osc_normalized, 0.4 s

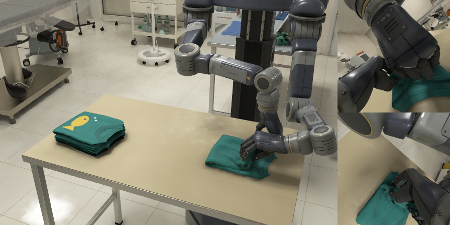R 425 143 52, 0 -52 -86, 0 86 -52, 5, tips 15 38 124, 21 58 125, 4 59 125, -13 57 122, -27 59 109. L 521 135 52, 0 -52 -86, 0 86 -52, 8, tips 16 -37 123, 21 -60 125, 4 -61 125, -13 -59 121, -28 -61 109. Base. Camera 1511 301 729, -80 -37 -47, -41 91 -1

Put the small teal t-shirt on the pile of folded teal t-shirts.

[-0.002, 0.030, -0.003, 0.212, -0.007, 0.001, 0.52, -0.001, -0.042, -0.001, 0.001, 0.035, -0.001, -0.001, 0.035, -0.001, -0.005, 0.046, 0.005, 0.000, 0.040, 0.000, -0.002, 0.026, 0.003, 0.214, -0.004, 0.006, 0.44, 0.000, 0.041, 0.001, 0.000, -0.033, -0.001, 0.000, -0.034, -0.001, 0.000, -0.032, 0.000, 0.000, -0.050, 0.000, 0.000, 0.000, 0.000]
